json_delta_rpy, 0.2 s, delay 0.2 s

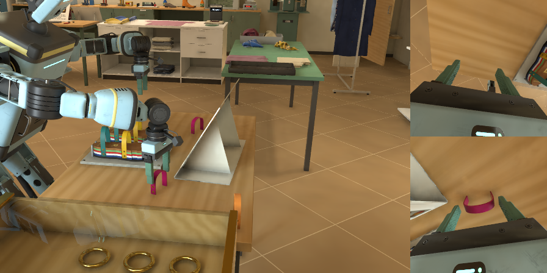R 621 -298 57, 1 0 -100, -31 -95 -1, 87. L 401 348 158, 1 -1 -100, 2 -100 1, 81. Base. Camera 902 -1458 636, -11 93 -35, 99 12 2

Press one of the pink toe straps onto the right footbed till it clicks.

{"right": {"position": {"x": 0.2, "y": 0.1, "z": 0.7}, "rotation": {"roll": 0.0, "pitch": 0.2, "yaw": 0.0}, "grip": 0.48}}
